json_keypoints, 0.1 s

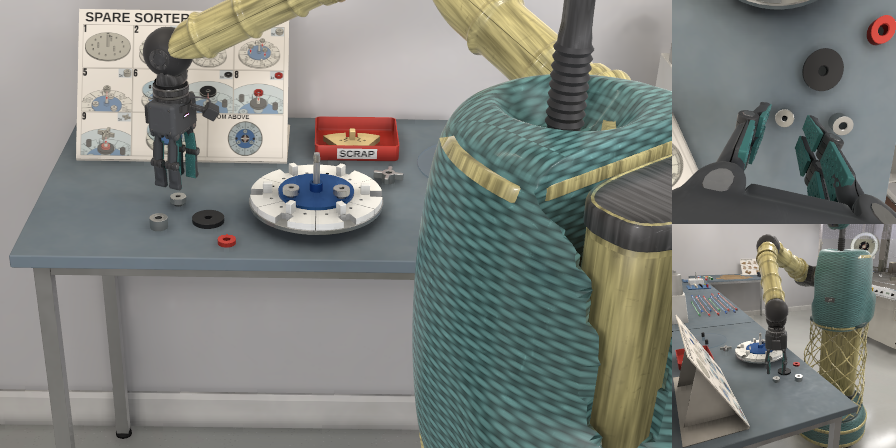R 910 29 65, -1 -1 -100, -47 88 0, 45. Base. Camera -723 932 958, 69 -54 -47, -61 -79 2
{"arm": {"points": [911.1, 29.4, 185.4, 925.2, 0.0, 65.5, 894.6, 57.0, 65.4]}, "base": [0.0, 0.0, 0.000]}

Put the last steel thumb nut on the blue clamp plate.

{"arm": {"points": [908.8, 29.8, 170.1, 924.9, 1.6, 50.2, 892.0, 57.3, 50.1]}}
